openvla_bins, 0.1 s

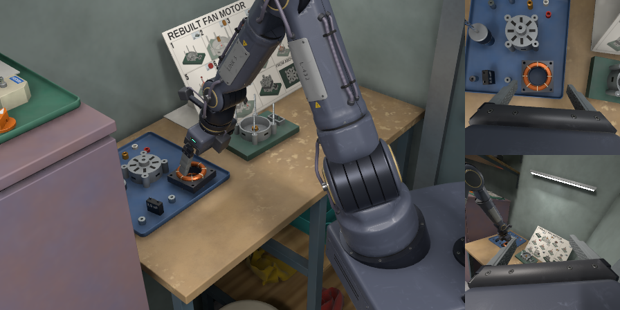R 448 -388 1149, -94 -9 33, 25 -84 48, 110. L -71 7 1348, -25 61 76, 67 -46 58, 102. Base. Camera 857, -5 -82 -58

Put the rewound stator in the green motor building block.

128 128 128 128 128 128 255 127 130 127 128 126 127 237 128 128 128
